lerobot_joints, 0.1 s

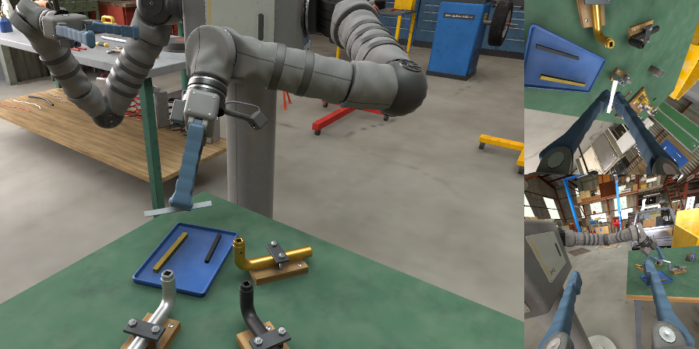R joints 5 28 40 136 -91 114 -66, 304 -228 1171, 16 98 -7, 99 -16 3, 124. L joints 72 28 -71 104 73 -108 32, 656 89 999, 65 0 -76, 71 34 61, 6. Camera 1158 349 1326, -86 -23 -45, -27 96 2
{"right_j1.pos": 5.3, "right_j2.pos": 27.6, "right_j3.pos": 39.7, "right_j4.pos": 135.7, "right_j5.pos": -90.7, "right_j6.pos": 113.5, "right_j7.pos": -66.3, "right_grip.pos": 100, "left_j1.pos": 72.0, "left_j2.pos": 28.2, "left_j3.pos": -71.5, "left_j4.pos": 104.0, "left_j5.pos": 72.9, "left_j6.pos": -107.5, "left_j7.pos": 31.8, "left_grip.pos": 5}

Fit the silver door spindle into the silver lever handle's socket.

{"right_j1.pos": 5.3, "right_j2.pos": 27.6, "right_j3.pos": 39.7, "right_j4.pos": 135.7, "right_j5.pos": -90.7, "right_j6.pos": 113.5, "right_j7.pos": -66.3, "right_grip.pos": 100, "left_j1.pos": 73.0, "left_j2.pos": 30.1, "left_j3.pos": -74.3, "left_j4.pos": 105.4, "left_j5.pos": 66.1, "left_j6.pos": -101.6, "left_j7.pos": 11.5, "left_grip.pos": 0}
